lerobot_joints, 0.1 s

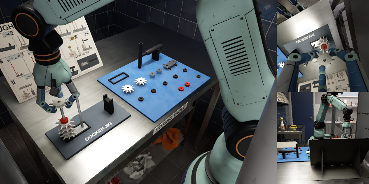R joints -27 17 96 -4 61 -3, 432 218 171, 0 0 -100, 85 52 0, 32, tips 0 -21 146, 23 11 147, -23 11 147. Torso joints 283. Base. Camera -13 423 598, 47 -60 -65, -76 -64 4
{"j1.pos": -27.2, "j2.pos": 17.0, "j3.pos": 95.5, "j4.pos": -4.1, "j5.pos": 61.1, "j6.pos": -2.5, "grip.pos": 23, "thumb_x.pos": 0.0, "thumb_y.pos": -20.6, "thumb_z.pos": 145.7, "index_x.pos": 23.2, "index_y.pos": 11.4, "index_z.pos": 146.8, "middle_x.pos": -23.0, "middle_y.pos": 11.4, "middle_z.pos": 146.7, "t1.pos": 283.0, "forward.pos": 0.0, "left.pos": 0.0, "turn_left.pos": 0.0}

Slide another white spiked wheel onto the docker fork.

{"j1.pos": -27.0, "j2.pos": 18.7, "j3.pos": 97.5, "j4.pos": -4.2, "j5.pos": 57.5, "j6.pos": -2.4, "grip.pos": 12, "thumb_x.pos": 0.0, "thumb_y.pos": -18.4, "thumb_z.pos": 145.7, "index_x.pos": 15.8, "index_y.pos": 9.4, "index_z.pos": 144.7, "middle_x.pos": -15.8, "middle_y.pos": 9.3, "middle_z.pos": 144.6, "t1.pos": 283.0, "forward.pos": -0.1, "left.pos": 0.1, "turn_left.pos": 0.0}
